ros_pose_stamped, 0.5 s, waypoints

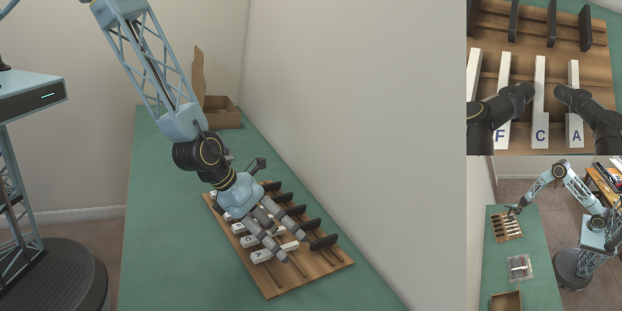R 905 -26 76, 60 28 -75, 59 -79 17, 22, tips 0 -23 176, 30 124 157, 0 22 178, -30 125 157. Base. Camera 879 -593 555, -12 87 -47, 98 18 10
pose: {position: {x: 0.9049, y: -0.0257, z: 0.0757}, orientation: {x: -0.880, y: -0.321, z: -0.349, w: 0.029}}
gripper: {position: 0.0215}
thumb: {thumb_x: 0.0000, thumb_y: -0.0233, thumb_z: 0.1758}
index: {index_x: 0.0303, index_y: 0.1243, index_z: 0.1570}
middle: {middle_x: 0.0000, middle_y: 0.0215, middle_z: 0.1781}
ring: {ring_x: -0.0303, ring_y: 0.1245, ring_z: 0.1571}
base: {forward: 0.0000, left: 0.0000, turn_left: 0.000}

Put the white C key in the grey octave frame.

pose: {position: {x: 0.9043, y: -0.0255, z: 0.0430}, orientation: {x: -0.879, y: -0.320, z: -0.353, w: 0.029}}
gripper: {position: 0.0218}
thumb: {thumb_x: 0.0000, thumb_y: -0.0235, thumb_z: 0.1753}
index: {index_x: 0.0303, index_y: 0.1241, index_z: 0.1571}
middle: {middle_x: 0.0000, middle_y: 0.0214, middle_z: 0.1779}
ring: {ring_x: -0.0303, ring_y: 0.1243, ring_z: 0.1575}
base: {forward: 0.0003, left: 0.0000, turn_left: -0.001}
